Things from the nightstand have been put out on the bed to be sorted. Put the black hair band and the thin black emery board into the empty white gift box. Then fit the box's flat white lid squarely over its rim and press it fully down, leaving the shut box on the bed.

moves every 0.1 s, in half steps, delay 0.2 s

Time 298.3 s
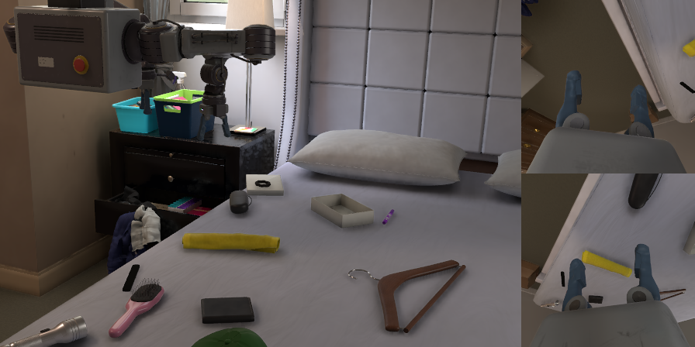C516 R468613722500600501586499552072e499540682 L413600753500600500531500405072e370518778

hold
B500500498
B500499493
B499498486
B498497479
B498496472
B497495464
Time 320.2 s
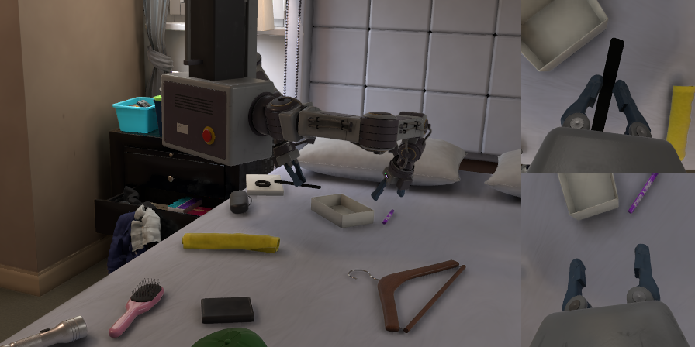C516 R592647696480587546591499541072e570585627 L533647721545587479458500409016e491567779

L579524532500524500500
L613532550500534500500
L623534555500540498500
L617540552498540498500
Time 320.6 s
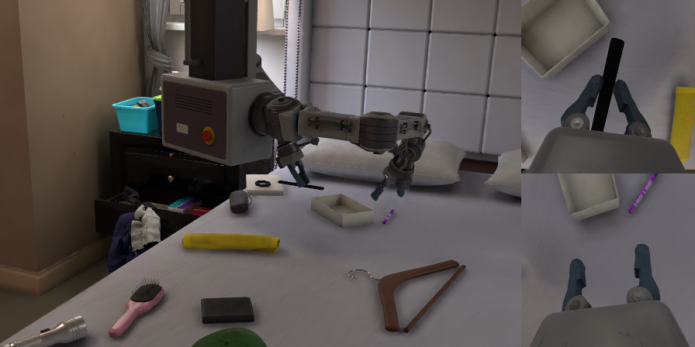C516 R592647696480587546591499541072e570585627 L538648723543587477454500411015e491568780

L608548547498538498500
L588560541500528498500
L571572533500518498500
L552586523
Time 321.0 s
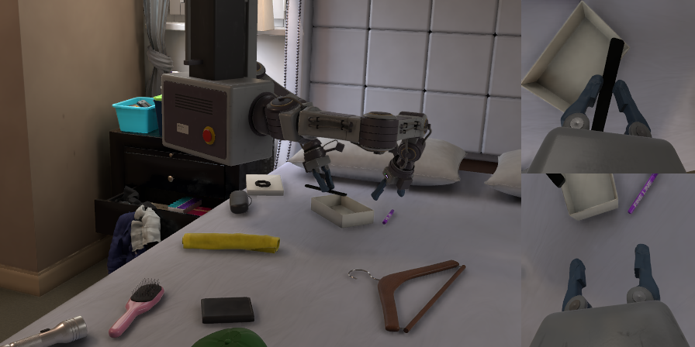C516 R592647696480587546591499541072e570585627 L557655731537587468436499423015e494576779

L537592516500504498500
L521578508
L510556505502502498514
L504532502
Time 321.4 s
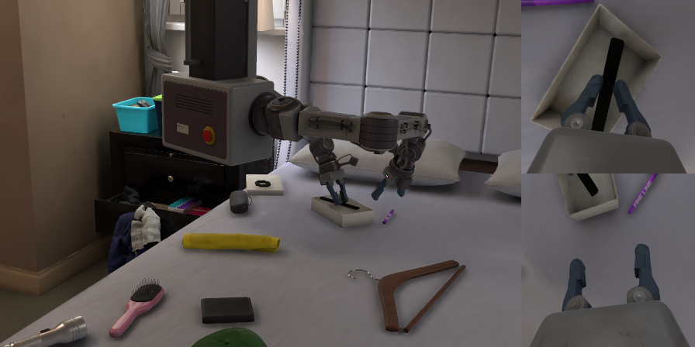C516 R593647696480587546591499541072e570585627 L567668736534587465430499429015e499588772

hold
hold
hold
hold
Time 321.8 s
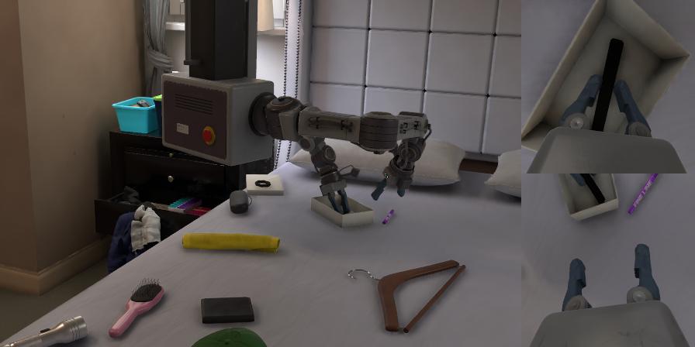C516 R593647696480587546591499541072e570585627 L569675737535587465429500430022e500594769

hold
hold
L500454500
L498410502500498500540
L491388511500496500540
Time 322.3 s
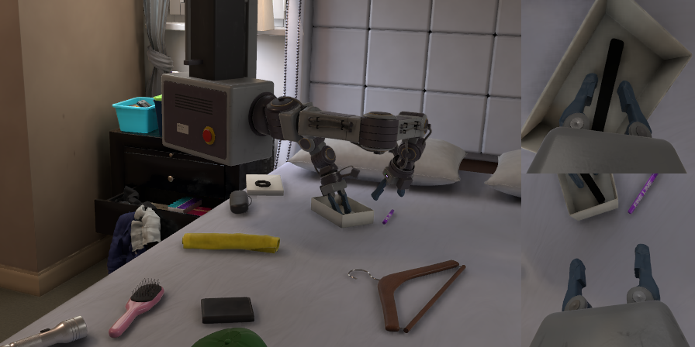C516 R593647696480587546591499541072e570585627 L569675737535587465429500430030e500594769

L477398526500490502540
L459426544502478504540
L441454560501464506538
L430478575503456508500
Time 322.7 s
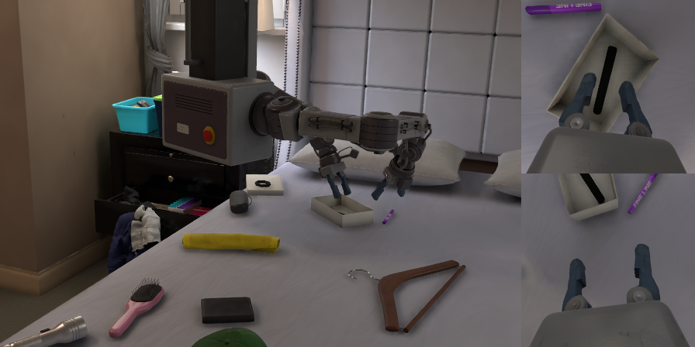C516 R593647696480587546591499541072e570585627 L567659739536587467432500427038e498582774

L421494586503452508500
L416502590503450510500
L414504592503450508500
L414504592503448510500
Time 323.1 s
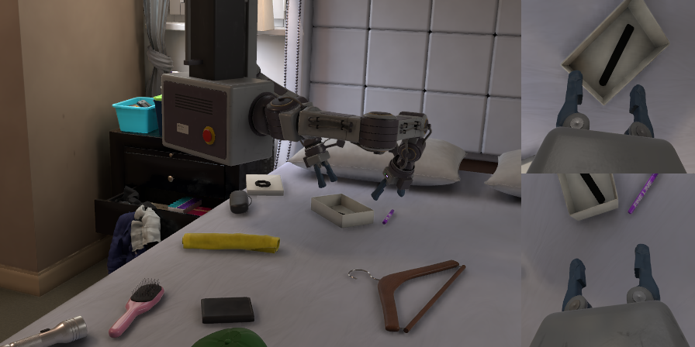C516 R593647696480587546591499541072e570585627 L556655751540589477451499413072e489575785

L414504592503448508500
L414504592504448504500
L414506592502450500500
L414506594502450498500
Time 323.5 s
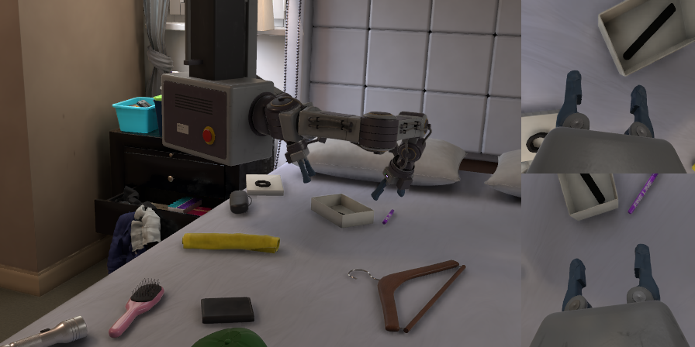C516 R593647696480587546591499541072e570585627 L542655766540591490478499402072e478573795

L414506592502448496500
L414504592502448496500
L414504590503448494500
L414506590503448494500
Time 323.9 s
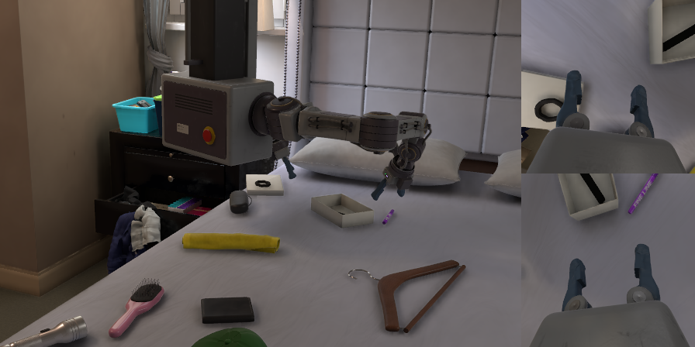C516 R593647696480587546591499541072e570585627 L528656781543590503507500400072e465572803

L419512586503450494500
L430524573503458494500
L444534559502468496500
L459534542500480498500
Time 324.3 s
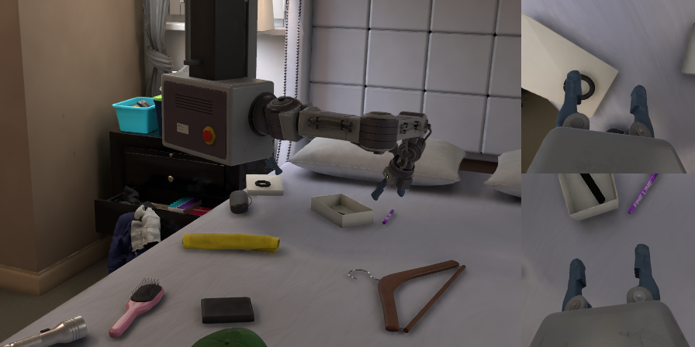C516 R592647696480587546591499541072e570585627 L515657796543589517535500406072e450572808

L473526527500486498500
L486514515
L493506507
hold
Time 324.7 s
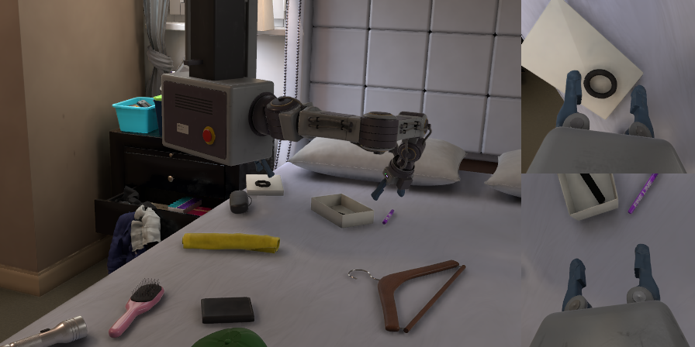C516 R592647696480587546591499541072e570585627 L508662802542588522546500411072e442576809

hold
hold
L500522500
L502544500
L500554500
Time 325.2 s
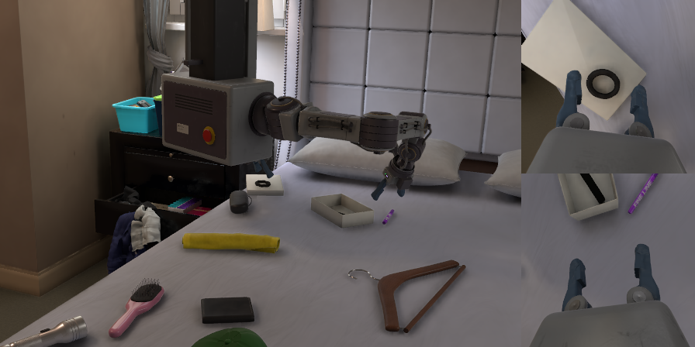C516 R593647696480587546591499541072e570585627 L507662803542588523547500412072e441577809

L500546500
L498528500
hold
hold
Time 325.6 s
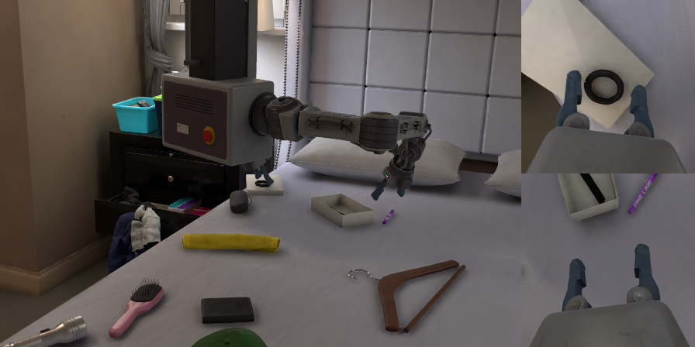C516 R593647696480587546591499541072e570585627 L508669803542588523547500412072e444581810

L500502500500500500460
L500500500500500500460
L500500500500500500460
L500500500500500500460
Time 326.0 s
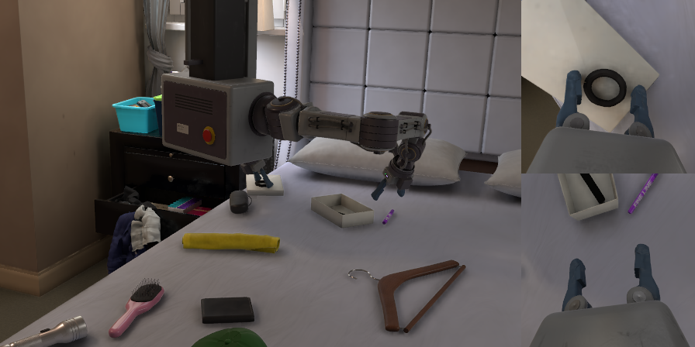C516 R593647696480587546591499541072e570585627 L507671803542588523547500412072e444582810

L500500500500500500490
L500500500500500500490
L500500500500500500490
L500500500500500500490
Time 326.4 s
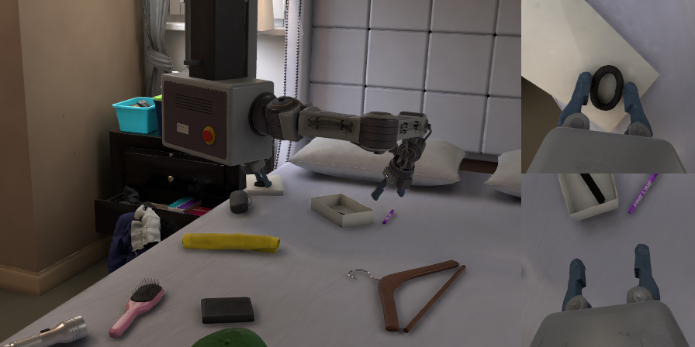C516 R593647696480587546591499541072e570585627 L508671803542588523547500412041e444582810

L500500500500500500490
L500500500500500500490
L500500500500500500490
L500500500500500500491
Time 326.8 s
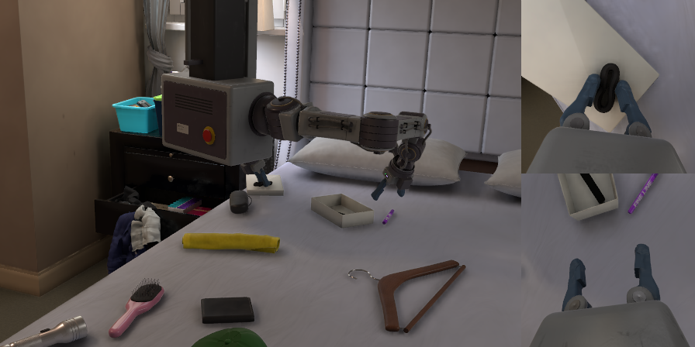C516 R593647696480587546591499541072e570585627 L507671803542588523547500412021e444582810

L500500500500500500494
hold
hold
hold
